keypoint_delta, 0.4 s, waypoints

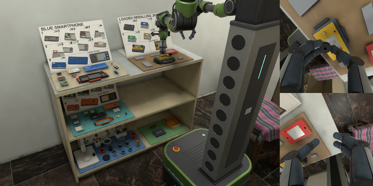R 358 485 1627, 0 100 1, 99 0 10, 32, tips 0 -25 145, 12 24 147, -12 24 147. L 156 516 1418, 1 100 -7, 18 7 98, 17, tips 0 17 145, 12 -17 147, -12 -17 147. Base. Camera 1365, 0 52 86, 100 0 0

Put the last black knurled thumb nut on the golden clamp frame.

R501500501495501498504501500t500499500i500501500m500500500 L476508491491498492501502520t500492497i500507498m500507498 B500500500
